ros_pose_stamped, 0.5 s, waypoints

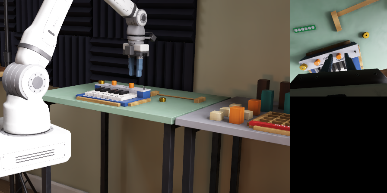R 586 90 884, 0 -1 -100, 3 -100 1, 34. Base. Camera -552 -1255 1119, 65 73 -18, 75 -66 3
pose: {position: {x: 0.5859, y: 0.0898, z: 0.8842}, orientation: {x: 1.000, y: 0.016, z: -0.002, w: 0.003}}
gripper: {position: 0.0342}
base: {forward: 0.0000, left: 0.0000, turn_left: 0.000}

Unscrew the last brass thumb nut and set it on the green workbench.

pose: {position: {x: 0.5595, y: 0.1549, z: 0.8943}, orientation: {x: 0.904, y: -0.427, z: -0.002, w: 0.003}}
